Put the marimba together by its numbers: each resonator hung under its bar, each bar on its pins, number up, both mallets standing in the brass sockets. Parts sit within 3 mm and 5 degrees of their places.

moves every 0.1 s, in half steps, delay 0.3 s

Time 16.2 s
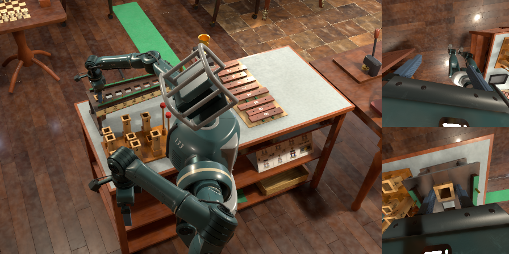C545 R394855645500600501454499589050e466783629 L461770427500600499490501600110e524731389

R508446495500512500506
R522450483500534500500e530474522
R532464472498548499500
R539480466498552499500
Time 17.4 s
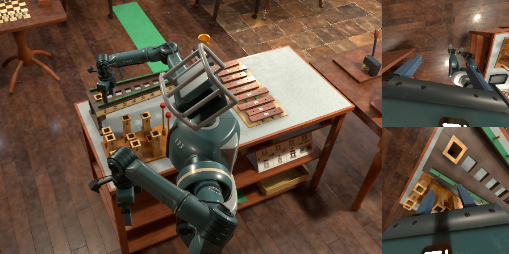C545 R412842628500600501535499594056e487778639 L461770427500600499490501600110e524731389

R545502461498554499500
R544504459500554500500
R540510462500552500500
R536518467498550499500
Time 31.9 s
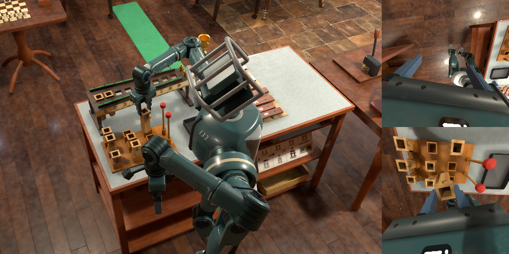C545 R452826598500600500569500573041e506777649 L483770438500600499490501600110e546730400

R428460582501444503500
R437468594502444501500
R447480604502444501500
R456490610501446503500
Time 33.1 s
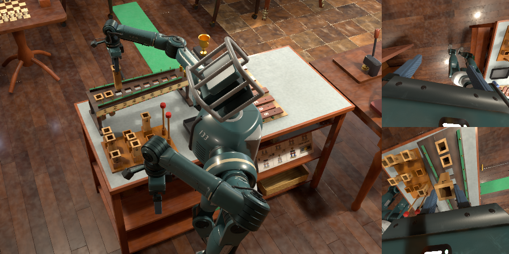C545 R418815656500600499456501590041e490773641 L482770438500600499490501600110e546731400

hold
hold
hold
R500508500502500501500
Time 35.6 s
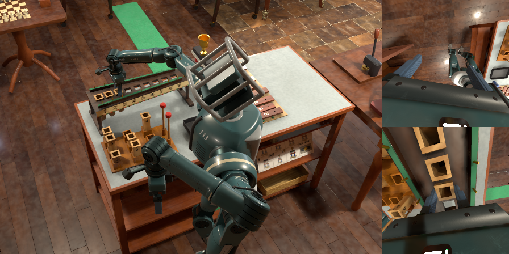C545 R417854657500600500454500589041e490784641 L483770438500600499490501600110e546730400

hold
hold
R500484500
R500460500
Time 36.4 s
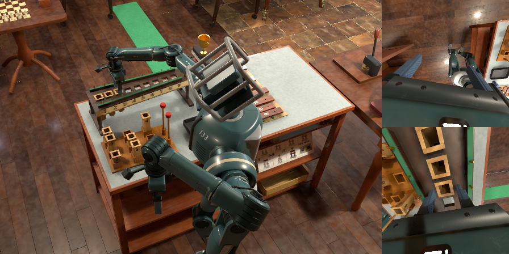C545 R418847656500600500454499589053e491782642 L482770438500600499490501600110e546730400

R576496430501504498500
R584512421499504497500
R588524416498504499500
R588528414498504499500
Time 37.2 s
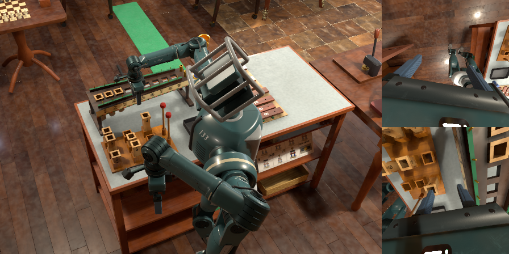C545 R448846627499600501459499591056e519779652 L483770438500600499490501600110e546730400

R507530494
hold
hold
hold
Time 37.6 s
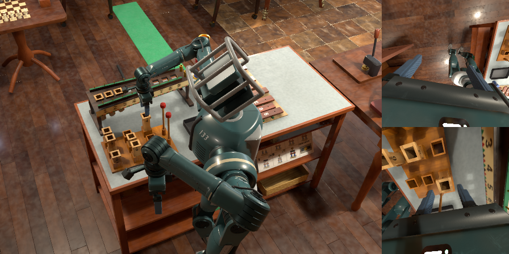C545 R455854621500600500461500592056e521779652 L482770438500600499490501600110e546730400

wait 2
R500520500
R500538500
R500540500
R500530500
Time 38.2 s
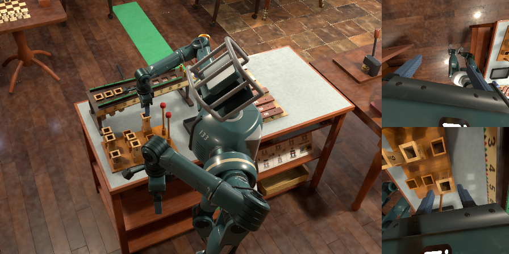C545 R454854621500600500461500592056e520780652 L483770438500600499490501600110e546730400

R500516500
hold
hold
R500500500500500500477
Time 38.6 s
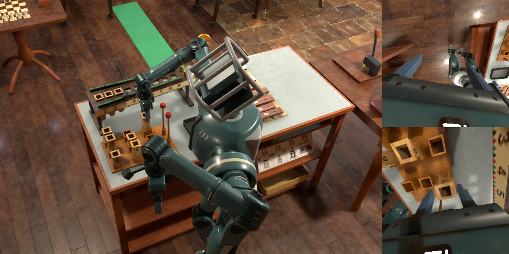C545 R455862621500600500460500592056e518780652 L482770438500600499490501600110e546730400

hold
hold
hold
hold
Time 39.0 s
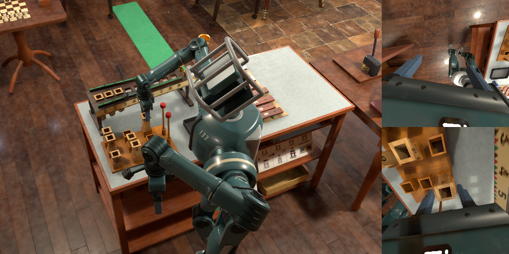C545 R455862621500600500460500592046e518780652 L483770438500600499490501600110e546730400

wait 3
R500474500
R500446500
R500418500
R500398500
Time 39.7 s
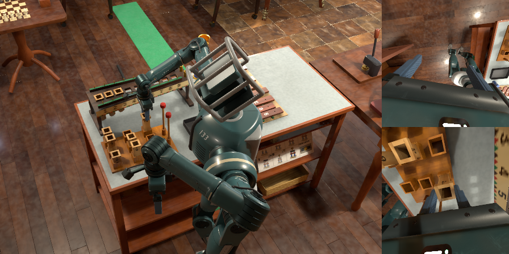C545 R455860621500600500460500592041e519780652 L482770438500600499490501600110e546730400

R502394511501498498500
R502400529499496497500
R503412553
R504422574500498500500
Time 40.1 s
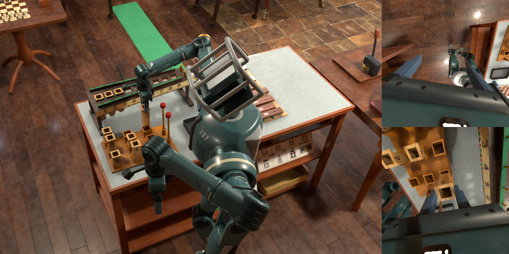C545 R455839622500600501460499592041e523778652 L483770438500600499490501600110e546730400

R498434589500496500500e515504501
R490444599
R469458593501498498500
R443470583502496501500
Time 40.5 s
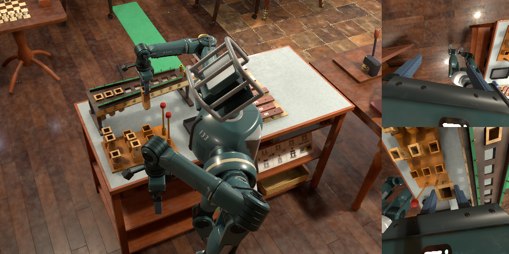C545 R455823634500600500458500591041e528778653 L483770438500600499490501600110e546731400

R416484569502496501500e415492487
R403498553e402484477 Le498494499
R410512539502498501500
R429520529
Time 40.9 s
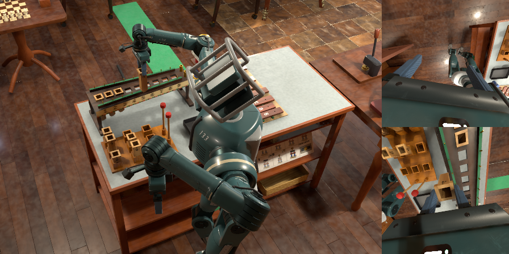C545 R446814654500600499456501590041e516777651 L483770438500600499490501600110e546730400

R460530515504498501500
R485532505
R497520501
R500508500
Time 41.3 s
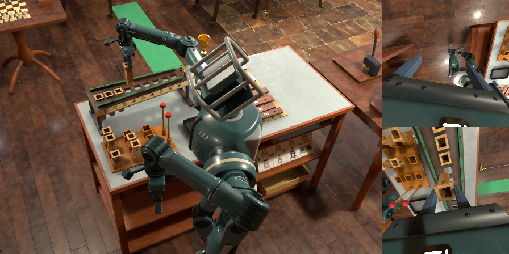C545 R429817662501600499455501589041e501776647 L482770438500600499490501600110e546730400

hold
hold
hold
R500508500
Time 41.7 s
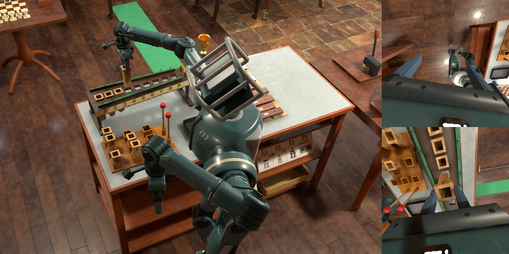C545 R429820663500600500454500589041e501776647 L483770438500600499490501600110e546730400

R500520500502502501500
R500526500
R500530500
R500536500
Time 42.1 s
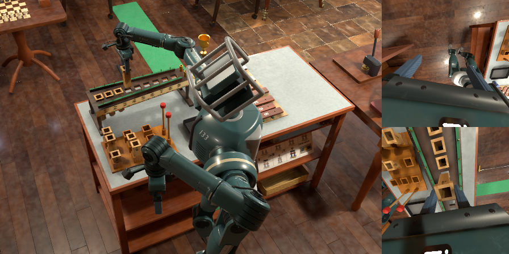C545 R429823663500600501455499589041e502777647 L483770438500600499490501600110e546730400

R500544500
R500560500
R500578500
R497586501
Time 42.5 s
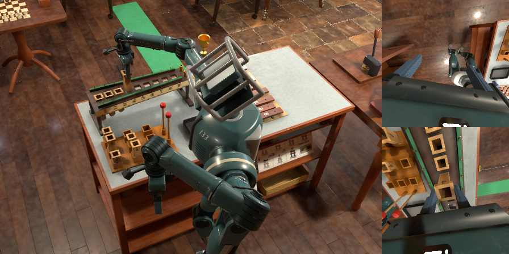C545 R429831663500600501455499589041e503778647 L483770438500600499490501600110e546730400

R497582501
R498560499501500503500
R498536499
R498520499
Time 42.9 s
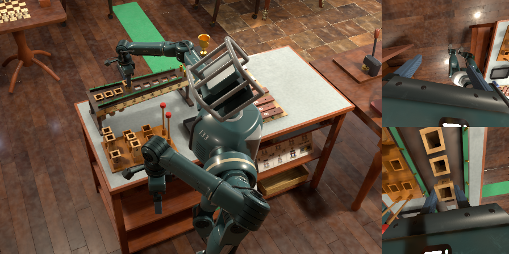C545 R429849663500600501455500589041e501782647 L483770438500600499490501600110e546730400

R498512499
hold
hold
R497502501500500500510
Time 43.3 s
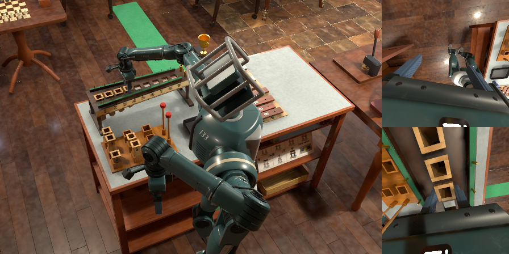C545 R429854663499600501455499589041e501784647 L483770438500600499490501600110e546730400

R498502499500500500509
R500502500
hold
R500486500
R500460500
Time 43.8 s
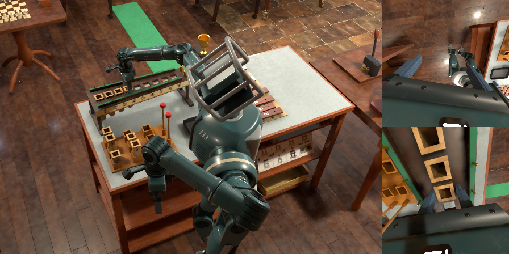C545 R428855663500600501455499589050e501784647 L482770438500600499490501600110e546730400

R500440489500510500506
R498436471500528500500
R492450448500542500500
R487474422501550498500
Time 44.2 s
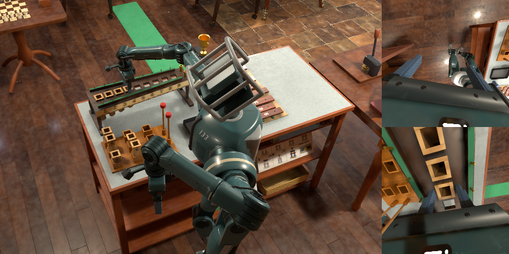C545 R428849662499600501456499590050e502782647 L482770438500600499490501600110e546730400

R484494406499554497500
R484506402498554499500e479496492
R486512403500556500500
R484514402500556500500
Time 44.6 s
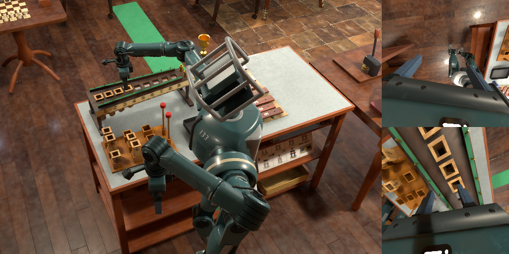C545 R426840649500600502487498599056e501781647 L483770438500600499490501600110e546730400

R485516404498556499500
R485516404497554501500
R485516404499554502500
R485514404500556500500
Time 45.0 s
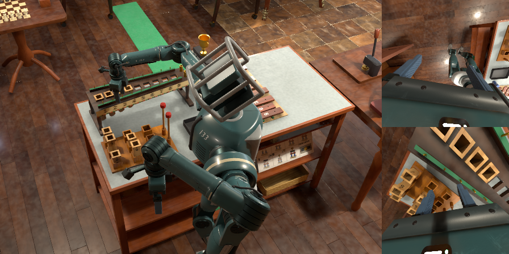C545 R423843627501600501529499596056e494782644 L483770438500600499490501600110e546730400

R484514402500556500500
R484516402500556500500
R486522409500552500500e457508462
R487528422499548502500e462508464
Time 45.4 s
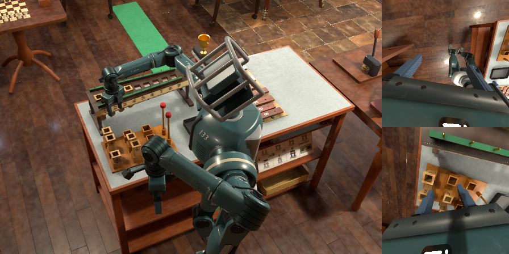C545 R419846602500600501570499572056e485784637 L483770438500600499490501600110e546730400

R489532444499538502500
R497536473498520499500
R500528494498508499500
R500512500
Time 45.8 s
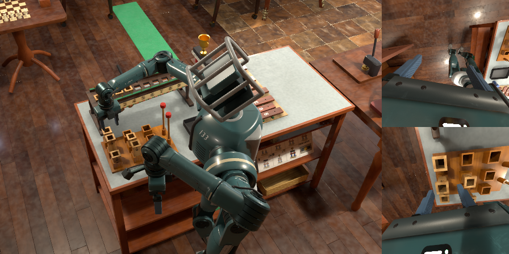C545 R416851586500600501589500545056e476787629 L483770438500600499490501600110e546730400

hold
hold
hold
hold
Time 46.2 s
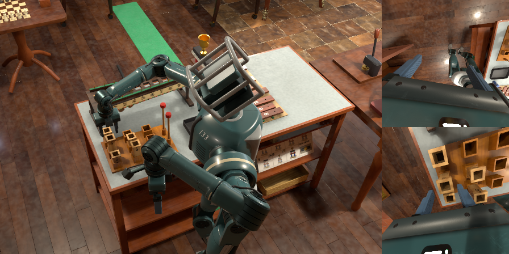C545 R416856584500600500592500539056e475788628 L483770438500600499490501600110e546730400

R500520500
R500540500502498501500
R500542500
R500532500
R500516500
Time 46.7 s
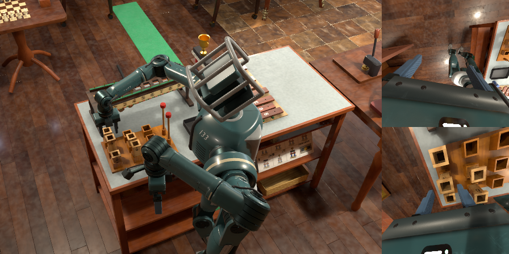C545 R416859584500600500592500540056e475790628 L483770438500600499490501600110e546730400

hold
R500500500
R500500500499500502477
hold
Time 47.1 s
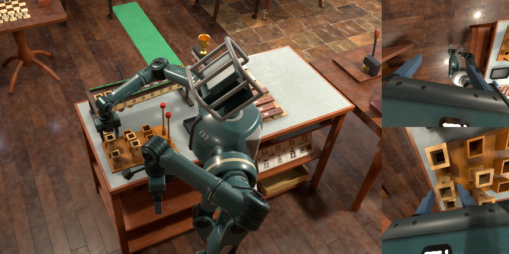C545 R416865584500600501591500540056e475791627 L483770438500600499490501600110e546730400

hold
hold
hold
hold
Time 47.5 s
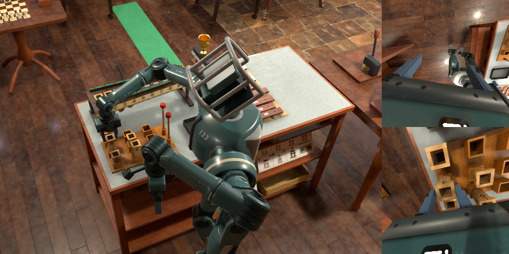C545 R416865584499600500591501540041e475791627 L483770438500600499490501600110e546730400

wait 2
R500472500
R500440500
R500416500
R505406504501496498500
R519416522501480498500
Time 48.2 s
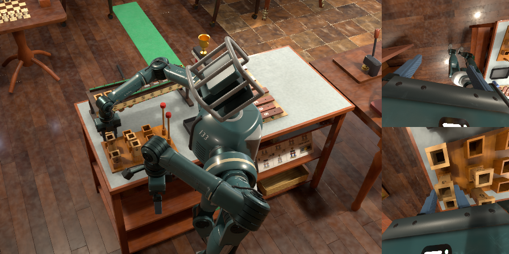C545 R416860584499600500591501540041e476789628 L482770438500600499490501600110e546730400

R534432545498464499500
R550440566498454499500
R560442579501448498500
R563442582501446498500
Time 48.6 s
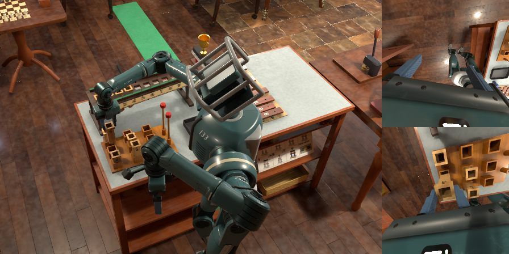C545 R419842588499600500587500550041e481783634 L482770438500600499490501600110e546730400

R562442584499444497500
R555448592501444498500
R548454598500444500500
R537462604500446500500
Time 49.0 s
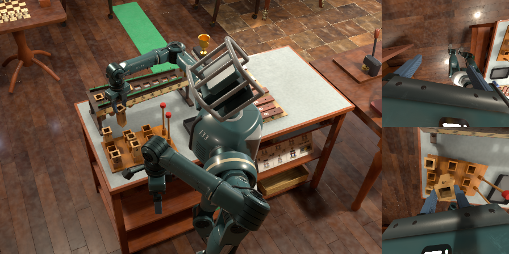C545 R433827607500600500556500583041e498778646 L483770438500600499490501600110e546730400

R526468611501446498500
R513480616501444498500
R502490618500444500500
R493496619500444500500
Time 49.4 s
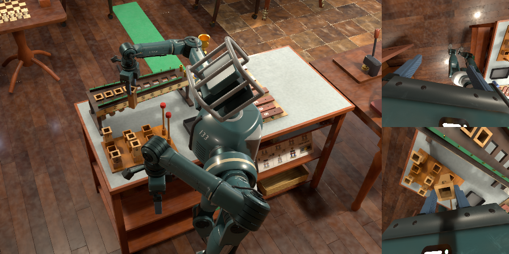C545 R442818627500600500522501597041e513777651 L483770438500600499490501600110e546730400

R489500618502444501500
R489512603502450501500
R489522584502460501500
R492530548502474501500
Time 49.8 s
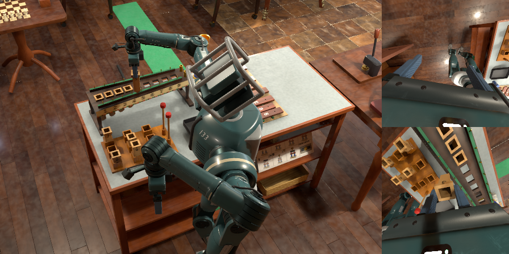C545 R442816654501600499480501598041e515777651 L483770438500600499490501600110e546730400

R495532518502488501500
R497522501502496501500
hold
hold
